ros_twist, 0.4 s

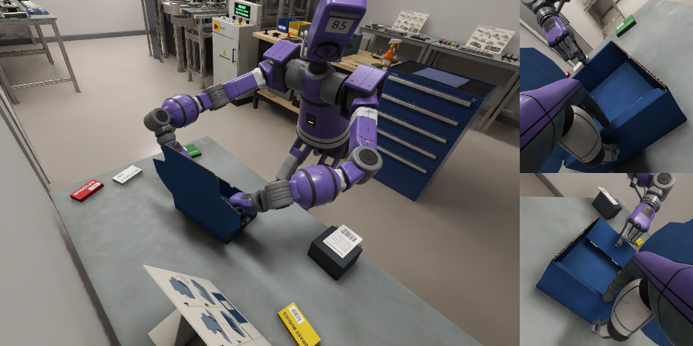R 629 -161 93, 11 9 -99, -7 99 8, 18, tips 15 23 125, 15 69 126, 6 44 74, -10 40 65. L 609 101 66, 14 -9 -99, -7 99 -10, 14, tips 15 -28 124, 15 -71 125, 6 -43 71, -10 -40 63. Base. Camera 1041 478 739, -63 -45 -63, -65 76 10

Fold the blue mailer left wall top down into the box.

right_twist: {linear: {x: 0.000, y: 0.000, z: 0.000}, angular: {x: 0.00, y: 0.00, z: 0.00}}
right_gripper: {position: 0.025}
right_thumb: {thumb_x: 0.000, thumb_y: 0.000, thumb_z: 0.000}
right_index: {index_x: -0.002, index_y: 0.002, index_z: -0.002}
right_middle: {middle_x: 0.000, middle_y: 0.000, middle_z: 0.000}
right_ring: {ring_x: 0.000, ring_y: 0.000, ring_z: 0.000}
left_twist: {linear: {x: -0.002, y: 0.003, z: -0.023}, angular: {x: 0.04, y: 0.01, z: 0.01}}
left_gripper: {position: 0.000}
left_thumb: {thumb_x: 0.000, thumb_y: -0.008, thumb_z: -0.001}
left_index: {index_x: -0.002, index_y: 0.007, index_z: 0.001}
left_middle: {middle_x: 0.000, middle_y: 0.000, middle_z: -0.002}
left_ring: {ring_x: 0.000, ring_y: -0.002, ring_z: -0.005}
cmd_vel: {linear: {x: 0.000, y: 0.000}, angular: {z: 0.000}}
